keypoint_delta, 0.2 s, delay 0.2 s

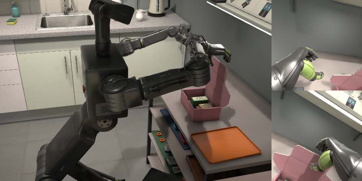R 435 601 1390, 35 89 28, 90 -41 17, 58, tips 15 10 125, 21 83 125, 4 83 125, -13 84 122, -28 85 109. L 405 661 1636, 45 68 -58, -83 10 -54, 54, tips 15 -12 125, 21 -81 126, 5 -81 125, -12 -82 122, -28 -84 109. Base. Camera 897, 1 49 87, 100 -2 0

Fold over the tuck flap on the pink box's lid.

R500500500496503499504499501t500500500i500501500m500500500r500500500 L509473469476476475484490463t500500500i500500500l500500500 B500500500
